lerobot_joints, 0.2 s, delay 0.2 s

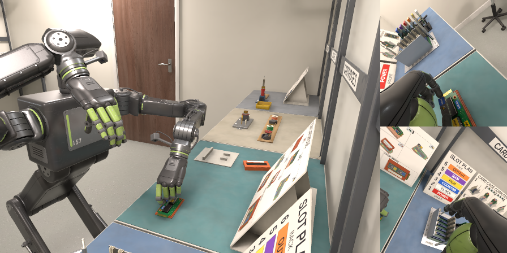R joints 123 48 -77 116 -88 101 -112, 401 -169 307, 0 0 -100, 100 0 0, 96, tips 15 -12 123, 21 106 124, 4 106 125, -13 107 122, -28 104 102. L joints 82 34 -83 103 91 -58 -13, 446 12 38, 0 1 -100, -20 98 1, 20, tips 17 -22 107, 17 -69 108, 6 -45 63, -10 -42 56, -22 -41 51. Torso joints 319. Base. Camera 908 -569 538, -52 79 -33, 84 55 1
{"right_j1.pos": 123.2, "right_j2.pos": 48.2, "right_j3.pos": -76.7, "right_j4.pos": 116.3, "right_j5.pos": -87.6, "right_j6.pos": 100.6, "right_j7.pos": -112.0, "right_grip.pos": 100, "right_thumb_x.pos": 14.9, "right_thumb_y.pos": -12.0, "right_thumb_z.pos": 123.1, "right_index_x.pos": 21.1, "right_index_y.pos": 105.6, "right_index_z.pos": 124.2, "right_middle_x.pos": 3.9, "right_middle_y.pos": 106.3, "right_middle_z.pos": 125.3, "right_ring_x.pos": -12.5, "right_ring_y.pos": 106.7, "right_ring_z.pos": 121.6, "right_little_x.pos": -28.2, "right_little_y.pos": 104.4, "right_little_z.pos": 102.2, "left_j1.pos": 81.6, "left_j2.pos": 34.1, "left_j3.pos": -83.2, "left_j4.pos": 102.8, "left_j5.pos": 91.1, "left_j6.pos": -57.6, "left_j7.pos": -12.6, "left_grip.pos": 21, "left_thumb_x.pos": 16.5, "left_thumb_y.pos": -21.9, "left_thumb_z.pos": 107.3, "left_index_x.pos": 16.9, "left_index_y.pos": -69.0, "left_index_z.pos": 108.0, "left_middle_x.pos": 6.3, "left_middle_y.pos": -44.8, "left_middle_z.pos": 63.0, "left_ring_x.pos": -10.5, "left_ring_y.pos": -42.1, "left_ring_z.pos": 56.1, "left_little_x.pos": -21.9, "left_little_y.pos": -41.3, "left_little_z.pos": 51.1, "t1.pos": 318.6, "forward.pos": 0.0, "left.pos": 0.0, "turn_left.pos": 0.0}

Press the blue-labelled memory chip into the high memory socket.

{"right_j1.pos": 123.2, "right_j2.pos": 48.2, "right_j3.pos": -76.7, "right_j4.pos": 116.3, "right_j5.pos": -87.6, "right_j6.pos": 100.6, "right_j7.pos": -112.0, "right_grip.pos": 100, "right_thumb_x.pos": 14.9, "right_thumb_y.pos": -12.0, "right_thumb_z.pos": 123.1, "right_index_x.pos": 21.1, "right_index_y.pos": 105.6, "right_index_z.pos": 124.3, "right_middle_x.pos": 3.9, "right_middle_y.pos": 106.3, "right_middle_z.pos": 125.3, "right_ring_x.pos": -12.6, "right_ring_y.pos": 106.7, "right_ring_z.pos": 121.6, "right_little_x.pos": -28.2, "right_little_y.pos": 104.3, "right_little_z.pos": 102.2, "left_j1.pos": 80.2, "left_j2.pos": 33.1, "left_j3.pos": -83.9, "left_j4.pos": 102.3, "left_j5.pos": 89.1, "left_j6.pos": -56.2, "left_j7.pos": -12.3, "left_grip.pos": 5, "left_thumb_x.pos": 16.4, "left_thumb_y.pos": -27.6, "left_thumb_z.pos": 105.1, "left_index_x.pos": 18.1, "left_index_y.pos": -61.5, "left_index_z.pos": 105.3, "left_middle_x.pos": 6.3, "left_middle_y.pos": -44.6, "left_middle_z.pos": 63.2, "left_ring_x.pos": -10.5, "left_ring_y.pos": -41.9, "left_ring_z.pos": 55.8, "left_little_x.pos": -21.4, "left_little_y.pos": -41.3, "left_little_z.pos": 50.9, "t1.pos": 318.6, "forward.pos": -0.1, "left.pos": 0.0, "turn_left.pos": 0.0}
